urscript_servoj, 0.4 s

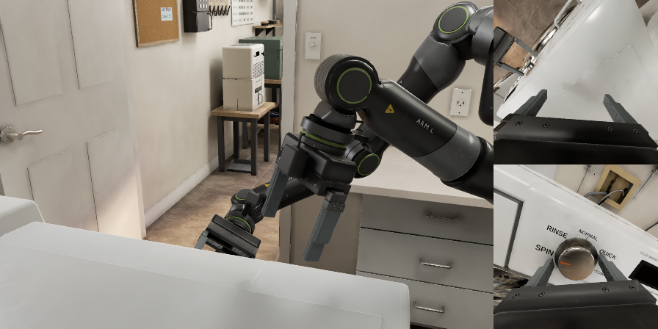R joints 32 17 43 -80 48 -127, 711 -211 897, 69 68 -25, 70 -53 49, 86. L joints 59 -12 67 -3 -104 20, 679 1 1085, 32 -8 -95, 4 100 -7, 110. Torso joints 815. Camera 972 467 1373, -42 -85 -33, -90 44 -1
servoj([0.5498, 0.2896, 0.7546, -1.3895, 0.8448, -2.2207]) # right
rq_move(56) # right
servoj([1.0248, -0.2163, 1.1748, -0.0553, -1.8169, 0.3419]) # left
rq_move(0) # left
set_torso([0.815])

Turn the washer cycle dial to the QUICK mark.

rq_move(123) # right
servoj([1.0244, -0.2159, 1.1757, -0.0549, -1.8173, 0.3417]) # left
